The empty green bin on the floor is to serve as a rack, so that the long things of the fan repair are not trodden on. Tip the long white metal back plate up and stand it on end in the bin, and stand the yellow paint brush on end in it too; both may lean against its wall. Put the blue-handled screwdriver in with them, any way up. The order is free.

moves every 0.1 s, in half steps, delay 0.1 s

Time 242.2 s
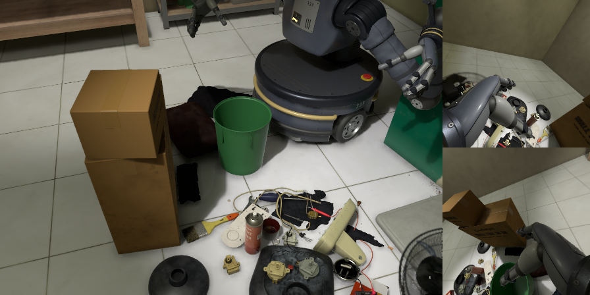C542 R484638552519557420403526495096t515488623i521606624m504606625r487607622l472604602e472647654 L610631458417553481479503598096t515512623i521394624m504394625r487393622l472396602e667681510

hold
R500506500 L500506500
R500520500e500520500 L500520500e499520502
R500536500e500536500 L500536500e500536500
R500544500e500544500 L500544500e500544500
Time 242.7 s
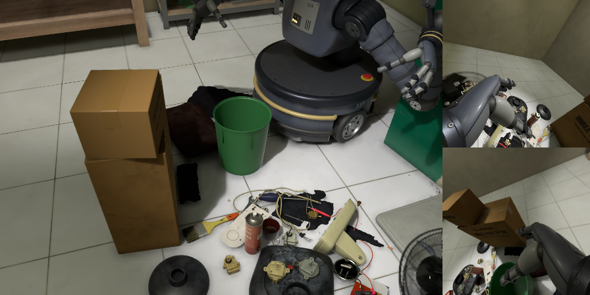C542 R484643552519557420403526495096t515488623i521606624m504606625r487607622l472604602e472651654 L610635458417553481479503598096t515512623i521394624m504394625r487393622l472396602e667686511

R500540500e500542500 L500540500e500542500
R500532500e498536499 L500532500e502534494
R500516500e498520499 L500516500e504518493
L500504500
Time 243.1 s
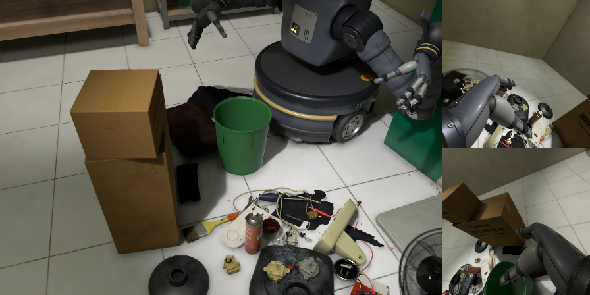C542 R484650552519557420403526495096t515488623i521606624m504606625r487607622l472604602e472659654 L610642458417553481479503598096t515512623i521394624m504394625r487393622l472396602e667693510

hold
R500502500
hold
hold
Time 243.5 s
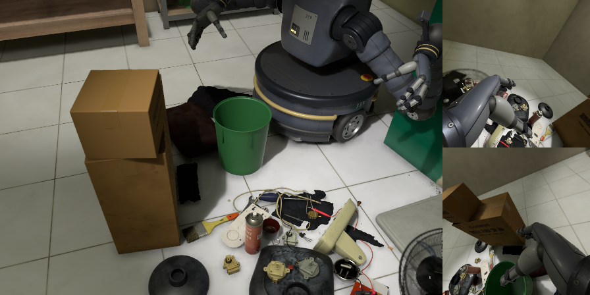C542 R484650552519557420403526495096t515488623i521606624m504606625r487607622l472604602e472658654 L610642458417553481479503598096t515512623i521394624m504394625r487393622l472396602e667693510

Li499500500m500504500
Li498500500m500524497r500516501l500505502
Li496500500m501550480r500543492l502529507
Li495500500m502554456r502562465l506558491
Lm502533457r503547448l507558463
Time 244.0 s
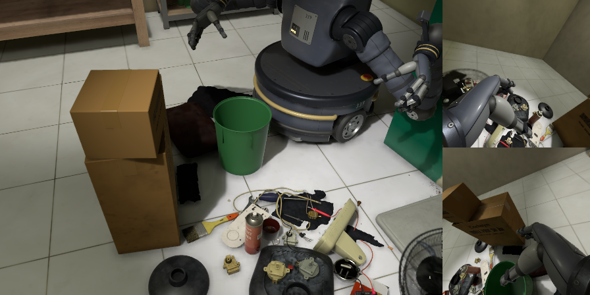C542 R484650552519557420403526495096t515488623i521606624m504606625r487607622l472604602e472658654 L610642458417553481479503598083t515512623i518395624m505434613r487426618l473416608e667693510

Lm501512475l504531455
Lm500503493r501503481l501506468
Lm500501495l500500490
Lr500499496l501500495
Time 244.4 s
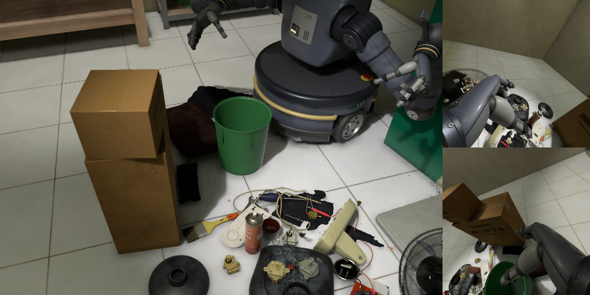C542 R484650552519557420403526495096t515488623i521606624m504606625r487607622l472604602e472658654 L610642458417553481479503598071t515512623i515396624m506457578r490461570l478461563e667693510

hold
L496500499r500500498l500500498
L491502498500502500500r500500499l500500499
L487502497502504501500
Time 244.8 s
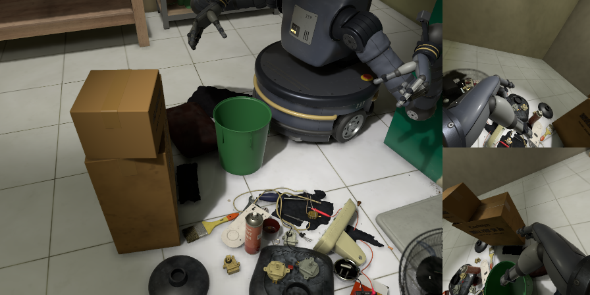C542 R484650552519557420403526495096t515488623i521606624m504606625r487607622l472604602e472658654 L609642457417553481479503598071t515512623i515396624m506456575r490460567l479461560e667693510

L480502496502506501500e489502488
L475502495502506501500e486504483
L471504494503508503500e486504483
L465504495502508504500e486502483
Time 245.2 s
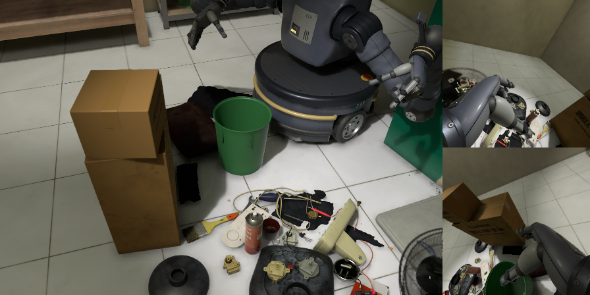C542 R484650552519557420403526495096t515488623i521606624m504606625r487607622l472604602e472658654 L604643457416552486484501599071t515512623i515396624m506456575r490460566l479461559e665693507

L458502494500510503500e482500480
L454502496502510501500e481500476
L450504498503512503500e479498475
L444504498503512503500e479498475
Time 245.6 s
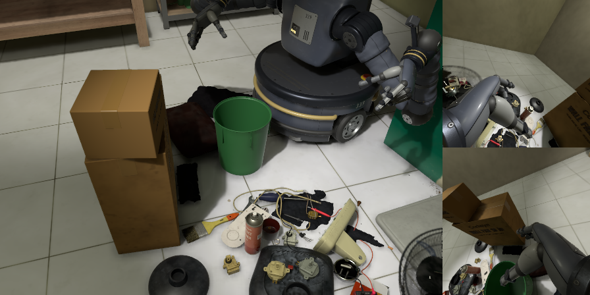C542 R484650552519557420403525495096t515488623i521606624m504606625r487607622l472604602e472658654 L595643456414551492491499600071t515512623i515396624m506456575r490460566l479461559e661693502

L442504499502514501500e476496472
L438504500502514501500e474496471
L434504505503514500500e474494468
L431504508503514500500e471492469
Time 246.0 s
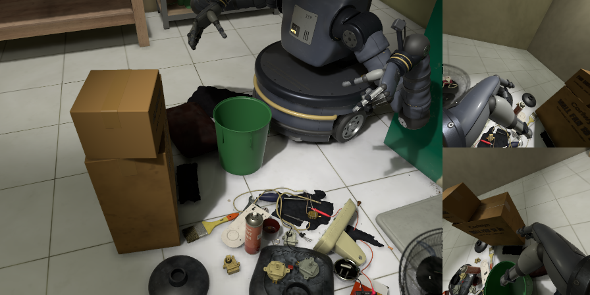C542 R484650552519557420403525495096t515488623i521606624m504606625r487607622l472604602e472658654 L581644456414550503502497600071t515512623i515396624m506456575r490460566l479461559e655692496

L429504511501516498500e471490469
L427506513500516497500e471488469
L428506516500516497500e470486467
L425508519501516496500e470484467
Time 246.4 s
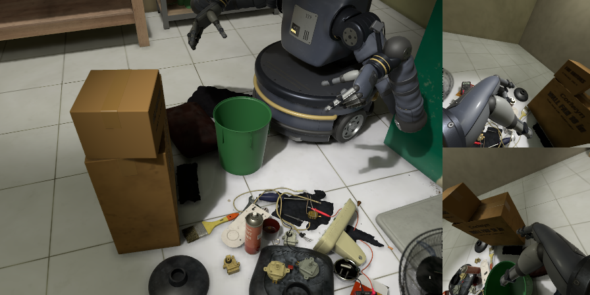C542 R484650552519557420403525495096t515488623i521606624m504606625r487607622l472604602e472658654 L565646459416552514514496599071t515512623i515396624m506456575r490460566l479461559e649689488

L425510521499516494500e470480467
L428512524498514493500e473480470
L432516527496514492500e473478470
L435518529496514492500e474476471
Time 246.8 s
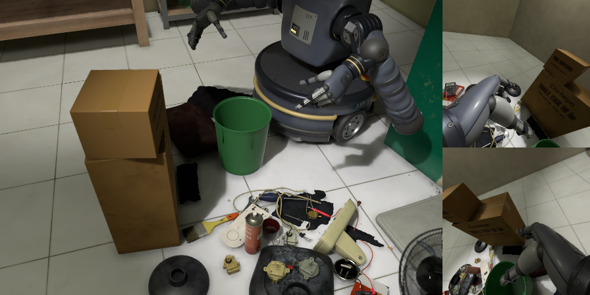C542 R484650552519557420403525495096t515488623i521606624m504606625r487607622l472604602e472658654 L547649465421557524526496596071t515512623i515396624m506456575r490460566l479461559e643684481

L437522529498514490500e476472472
L440524529496512489500
L446528528495510488500
L451534525495508488500e482468478
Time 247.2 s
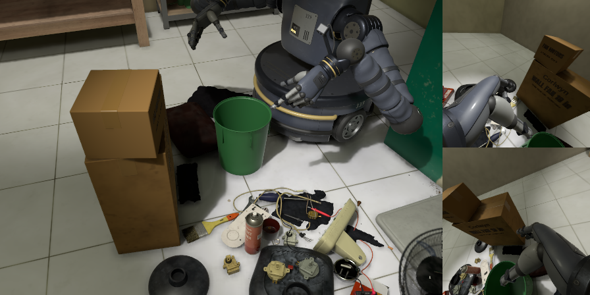C542 R484650552519557420403525495096t515488623i521606624m504606625r487607622l472604602e472658654 L536654471428563529534496594071t515512623i515396624m506456575r490460566l479461559e637678475

L457536521495508488500e487466479
L462538521495506488500e485466480
L466538516495502488500e485466480
L473538511497500487500e488466483
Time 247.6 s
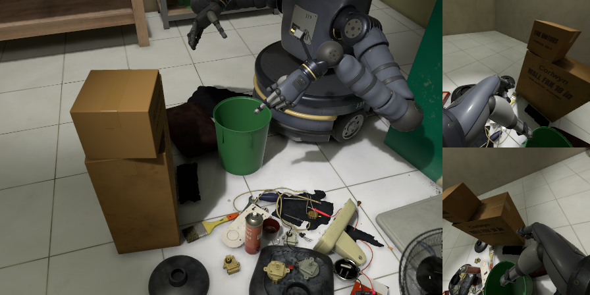C542 R484650552519557420403525495096t515488623i521606624m504606625r487607622l472604602e472658654 L526663476437572529538497592071t515512623i515396624m506456575r490460566l479461559e634670471

L479540506497500487500e491466485
L483542502495498488500e493466486
L488544498495496488500e495466488
L495544493495496488500e498466490
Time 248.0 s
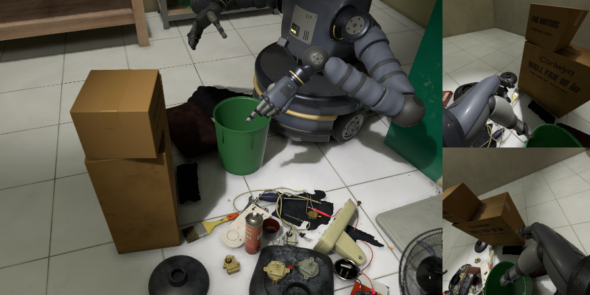C542 R484650552519557420403525495096t515488623i521606624m504606625r487607622l472604602e472658654 L522673477444579525536496593071t515512623i515396624m506456575r490460566l479461559e632663468

L499544489496494489500e499468492
L504544485496494489500e499470494
L510542482495494488500e501472496
L514542480495492488500e504470495
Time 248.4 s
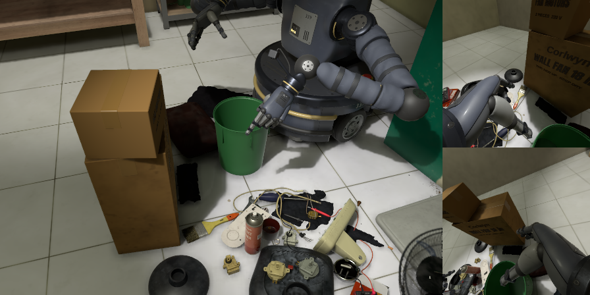C542 R484650552519557420403526495096t515488623i521606624m504606625r487607622l472604602e472658654 L523682474449583521533496594071t515512623i515396624m506456575r490460566l479461559e632656466

L516542477496492489500e505472497
L519540477495492491500e507476498
L522538474495490491500e507476498
L523536475496490492500e508478499
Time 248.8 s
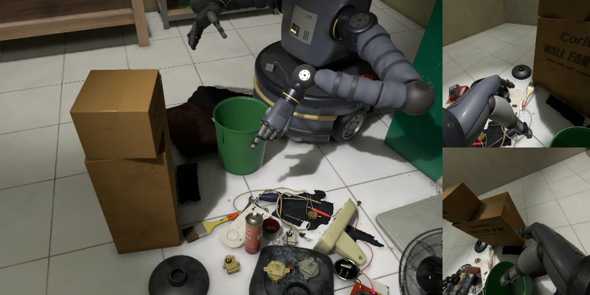C542 R484650552519557420403525495096t515488623i521606624m504606625r487607622l472604602e472658654 L528692468455588514525498597071t515512623i515396624m506456575r490460566l479461559e634650465

L526534475496492492500e509484502
L528532476496492492500e512486502
L526530478498492493500e509486502
L526528478498492493500e509488502
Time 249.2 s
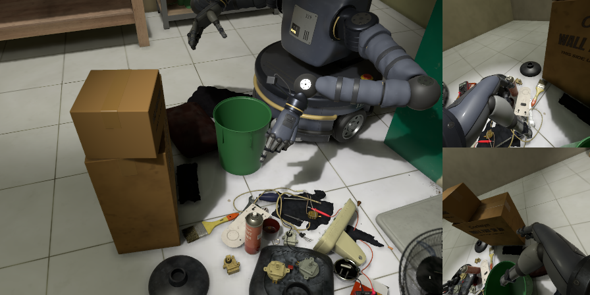C542 R484650552519557420403526495096t515488623i521606624m504606625r487607622l472604602e472658654 L533699462460591509519499598071t515512623i515396624m506456575r490460566l479461559e637647466

L525526479498492493500e507488501
L525524482498492496500e509490502
L524522483498494496500e509490502
L523518485498494496500e506492502
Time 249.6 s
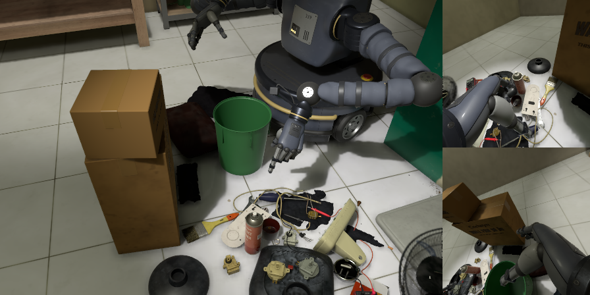C542 R484650552519557420403526495096t515488623i521606624m504606625r487607622l472604602e472658654 L539704458463593506514499599071t515512623i515396624m506456575r490460566l479461559e639645466

L519516487498494496500e504494501
L517514488500496497500e506496502
L515512491500496497500e504496501
L511510493
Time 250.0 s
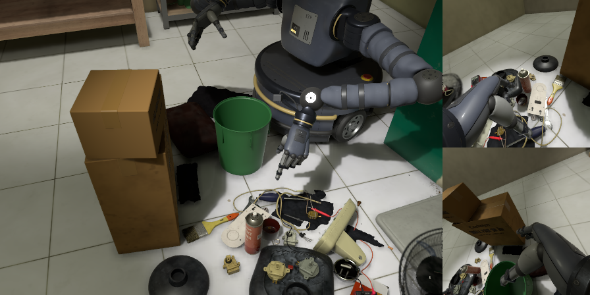C542 R484650552519557420403526495096t515488623i521606624m504606625r487607622l472604602e472658654 L543708455465594504510500599071t515512623i515396624m506456575r490460566l479461559e640643467

L508506494500498497500
L507504495
hold
L502500501
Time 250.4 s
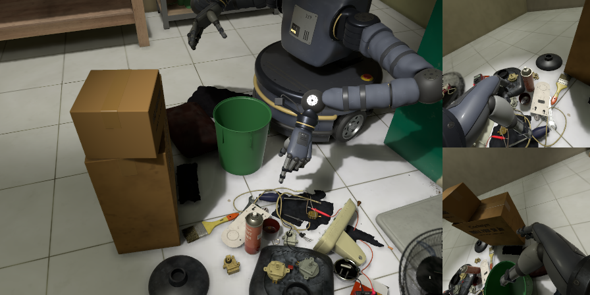C542 R484650552519557420403526495096t515488623i521606624m504606625r487607622l472604602e472658654 L544709454466594503509500600071t515512623i515396624m506456575r490460566l479461559e640643467

hold
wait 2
L499504502t500492501i500508501
L499510504t500488501i500512501
L499518507t500487501i500511500
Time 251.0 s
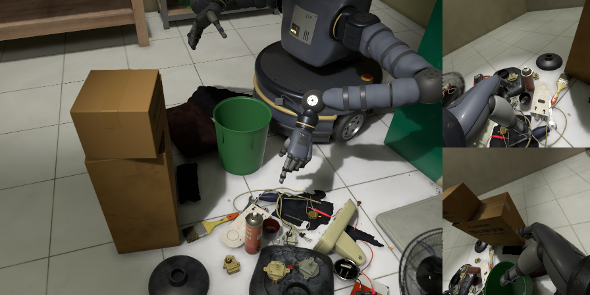C542 R484650552519557420403526495096t515488623i521606624m504606625r487607622l472604602e472658654 L544710455466594503509500600059t515505624i515405627m506456575r490460566l479461559e640644467

L500526510t500487500
L500536513t500487500i500508499
L500544516t500495500i500504500
L499548517t501484499i501518499m500500497r500500498l500499499
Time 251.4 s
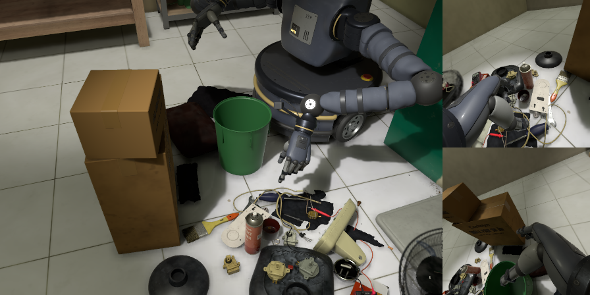C542 R484650552519557420403526495096t515488623i521606624m504606625r487607622l472604602e472658654 L544717457466594503509500600041t515491624i515414625m506456575r490460566l479461559e637646466

L498548519499500502500t500499500i500502500m500500499r499500500l500500501
L498548519t501485498i501515498m500500499r500500499l500500499e471512494
L499550517t499504500i499496500m500500502r500500501l500500501
L499548517
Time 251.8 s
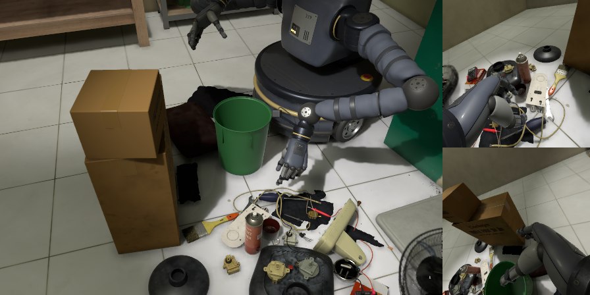C542 R484650552519557420403526495096t515488623i521606624m504606625r487607622l472604602e472658654 L544727461466594503509500600024t516481624i516426625m506456573r490460565l479461559e632649465

L500550518i499492501m500500501
L499548517
L499546517
L499538514
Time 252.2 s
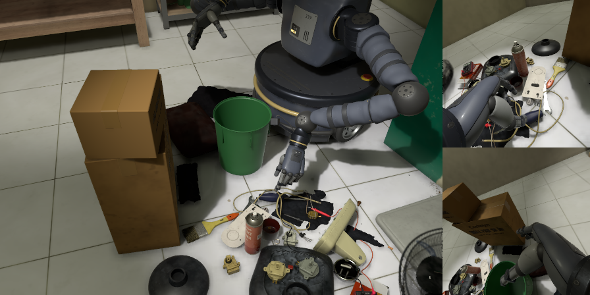C542 R484650552519557420403526495096t515488623i521606624m504606625r487607622l472604602e472658654 L544738465466594503509500600035t515487624i515419626m506456574r490460566l478461560e627654465

L500530510
L499520507
L501512506
hold
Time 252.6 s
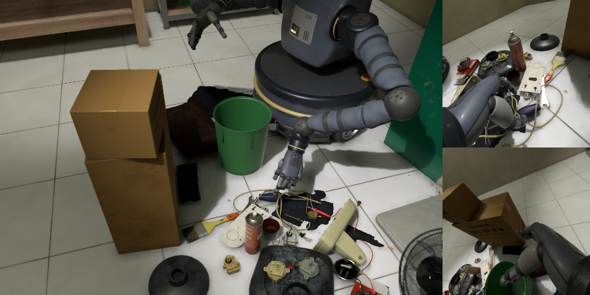C542 R484650552519557420403526495096t515488623i521606624m504606625r487607622l472604602e472658654 L543744467466594503509500600035t515488624i515419626m506456574r490460566l478461560e625657465

L500502500
hold
hold
L499506502t500496500i500504500
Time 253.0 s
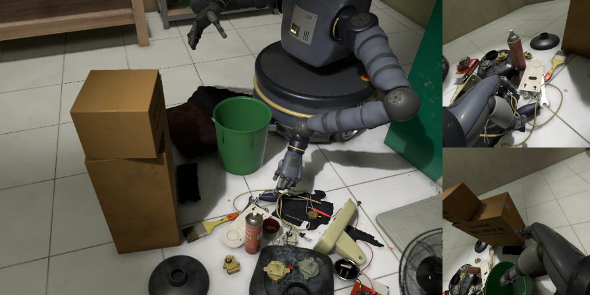C542 R484650552519557420403526495096t515488623i521606624m504606625r487607622l472604602e472658654 L543745467466594503509500600035t515488624i515419626m506456574r490460566l478461560e625657465

L497514500t501491499i501508499m500500499r500500499l500500499
L494528501t500497500i500503500m501500500r500500499l501500500
L493538502t501491499i501509499m500500499l501500499e473516501
L493544502t500502500i500498500m500500501r500500501l500500501
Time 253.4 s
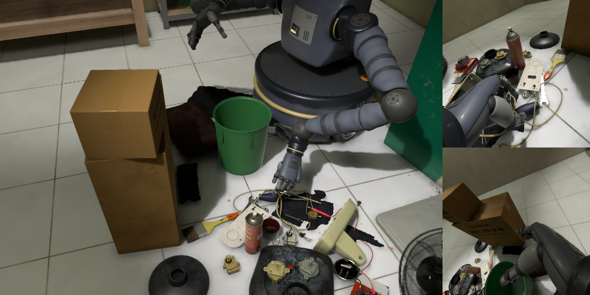C542 R484650552519557420403526495096t515488623i521606624m504606625r487607622l472604602e472658654 L542751467466594503509500600025t515481624i515425625m507456574r490460566l479461559e621660465

L492542501
L489540501t499505501
L483534502
L477522502
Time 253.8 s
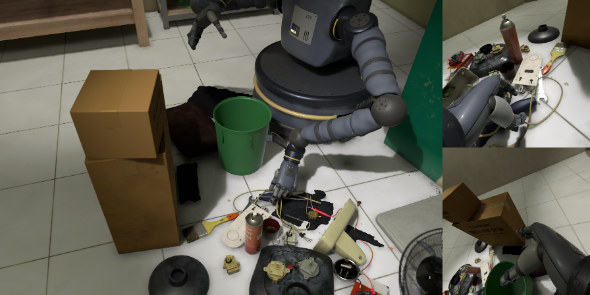C542 R484650552519557420403526495096t515488623i521606624m504606625r487607622l472604602e472658654 L540759468466594503509500600029t515484624i515423625m506456575r490460567l478461560e616665466

L472510503
L469504503
L475502502
L489502501
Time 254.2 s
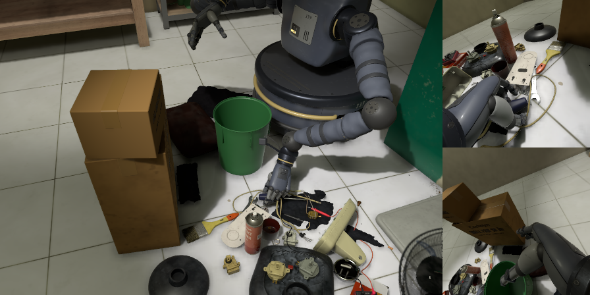C542 R484650552519557420403526495096t515488623i521606624m504606625r487607622l472604602e472658654 L534761468466594503509500600030t515484624i515423625m506456575r490460567l478461560e610668467

L504502498
L517504498e507494498
L524504499
L520502498
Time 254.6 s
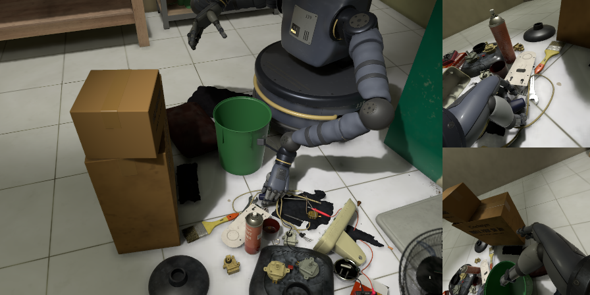C542 R484650552519557420403526495096t515488623i521606624m504606625r487607622l472604602e472658654 L536762468466594503509500600030t515484625i515423625m506456575r490460567l478461560e612667467

L514502499
hold
L503500500
hold
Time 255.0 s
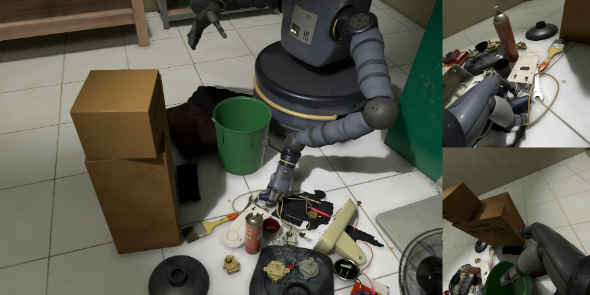C542 R484650552519557420403526495096t515488623i521606624m504606625r487607622l472604602e472658654 L538762468466594503509500600030t515484625i515423625m506456575r490460567l478461560e613667467

hold
Lt500494500i499503500
Lt500493500i499504500
Lt500494500i500504500
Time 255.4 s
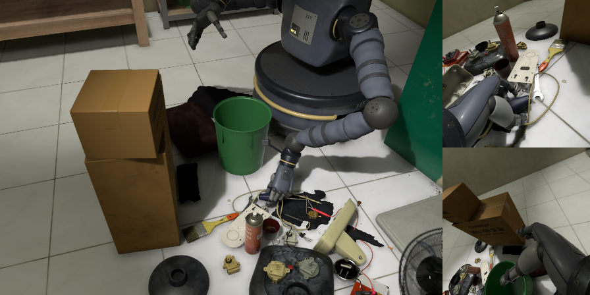C542 R484650552519557420403526495096t515488623i521606624m504606625r487607622l472604602e472658654 L538762468466594503509500600024t515480625i515425625m506456575r490460567l478461560e613667466

Lt500495500i500504500
Lt500496500i500504500
Lt500496500i500504500
Lt500495500i500504500
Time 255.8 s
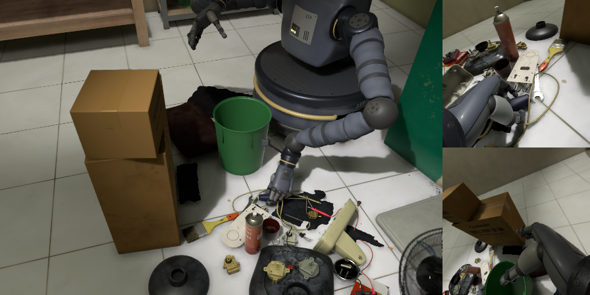C542 R484650552519557420403526495096t515488623i521606624m504606625r487607622l472604602e472658654 L538762468466594503509500600018t515475625i515428625m506456575r490460567l478461560e613667466

Lt500499499i500501500
Lt500494498i501506499m500500498r500500498l501500499
Lt500490497i501510498m500500497r500500497l501500497
Lm500500497r500500497
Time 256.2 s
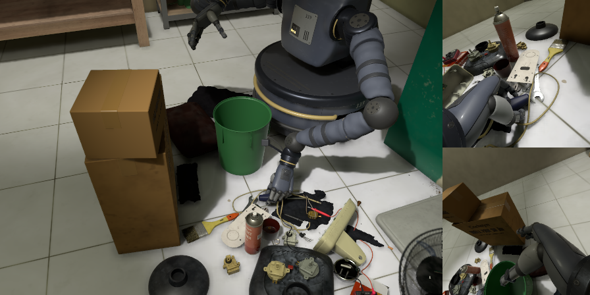C542 R484650552519557420403526495096t515488623i521606624m504606625r487607622l472604602e472658654 L538762468466594503509500600016t515474624i515429625m506456574r490460566l479461559e613667467

Lm500500497r500500497l501500497
Lm500500497r500500497
Lm500500497r500500497l500500498
Lm500500497r500500497l500500498
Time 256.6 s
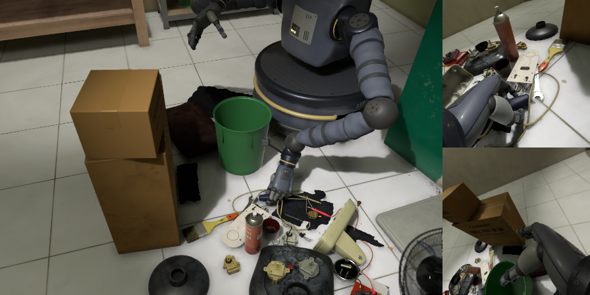C542 R484650552519557420403526495096t515488623i521606624m504606625r487607622l472604602e472658654 L538762468466594503509500600015t515473624i515430625m506456569r490460561l479461555e613667467

hold
Lm500500497r500499497l500499498
hold
L500496500m500500497r500499498l500499498
L500492500
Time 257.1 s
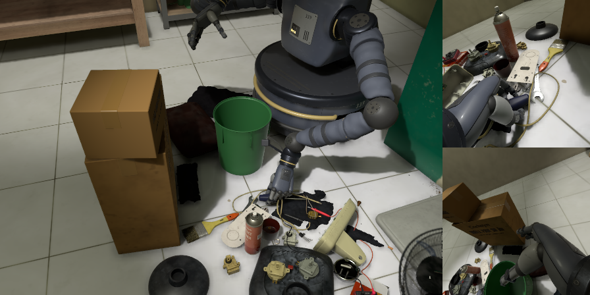C542 R484650552519557420403526495096t515488623i521606624m504606625r487607622l472604602e472658654 L538762468466594503509500600015t515473624i515430625m506456565r490459558l479460553e613666466

L500484500m500499498r499499498l500499498
L502476501
L503468500
L504460498r500498499
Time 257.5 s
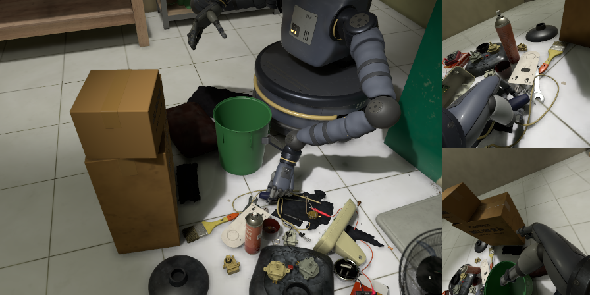C542 R484650552519557420403526495096t515488623i521606624m504606625r487607622l472604602e472658654 L539758468466594503509500600016t515473624i515430625m506455563r490459556l478459551e616664466

L506452499
L508448499500500503500e525470495
L511444499e529468496
L517444498500500503500e537468496
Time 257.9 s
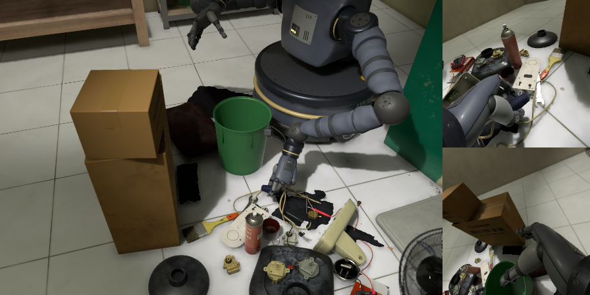C542 R484650552519557420403526495096t515488623i521606624m504606625r487607622l472604602e472658654 L540748468465593503509500600016t515473624i515430625m506455563r490457555l478459551e622658465

L521444499500500503500
L524442499501500506500
L523438498501500506500
L521436497501500508500
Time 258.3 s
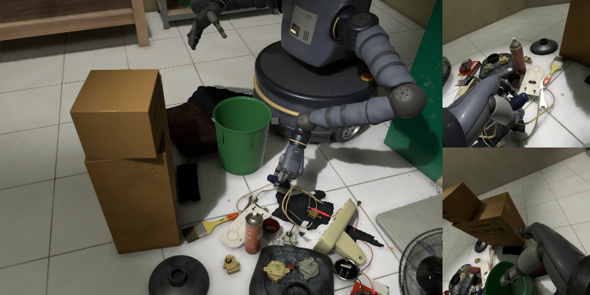C542 R484650552519557420403526495096t515488623i521606624m504606625r487607622l472604602e472658654 L545735468461592503509500600016t515473624i515430625m506455563r490457555l478459551e632652465

L514432499501502511500
L507428501501504514500
L499426504501510511500
L492430506501520508500
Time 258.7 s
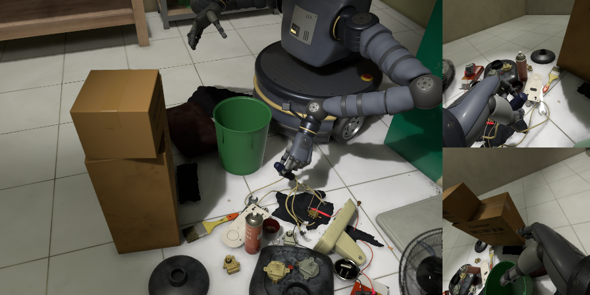C542 R484650552519557420403526495096t515488623i521606624m504606625r487607622l472604602e472658654 L547719467454588505511500599015t515473624i515430625m506455563r490457555l478459551e644646468

L484438510501530506500
L480444515500538503500
L476446517499542502500
L475448518499544502500
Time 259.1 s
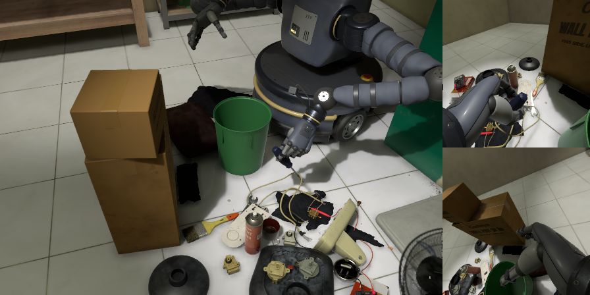C542 R484650552519557420403526495096t515488623i521606624m504606625r487607622l472604602e472658654 L543706471453587516534501594015t515473624i515430625m506455563r490457555l478459551e651643472

L475448518498546499500
L474448515498546499500
L473448517497546500500
L473448520497546500500
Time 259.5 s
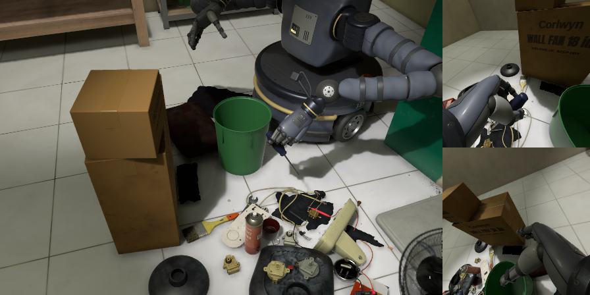C542 R484650552519557420403526495096t515488623i521606624m504606625r487607622l472604602e472658654 L537693476463587531567502574015t514473624i515430625m506455563r490457555l478459551e652642472

L473448520498546499500
L475448518498546499500
Re500500500 L473448520500544500500e466486485
L472448521499544502500
